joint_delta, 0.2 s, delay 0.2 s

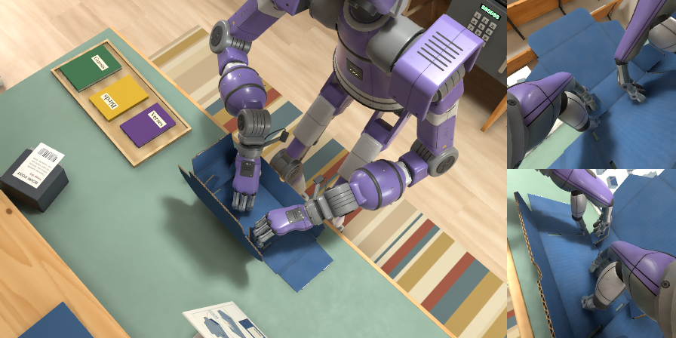R joints 41 30 -55 117 14 -65 26, 383 -11 752, 0 0 -100, 80 60 1, 49, tips 12 15 123, 20 80 125, 4 77 124, -13 81 122. L joints 9 16 -12 115 30 -30 -20, 444 97 774, 44 -23 -87, -78 39 -49, 12, tips 15 -33 125, 22 -60 125, 4 -60 125, -13 -61 122. Torso joints 430. Base. Camera 961 435 2167, -40 -30 -87, -70 71 7

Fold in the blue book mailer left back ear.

R493501496485494516499499t503501501i500498501m500502501r500499500 L485468508538392455580501t500500500i500500501m500500500r500499500
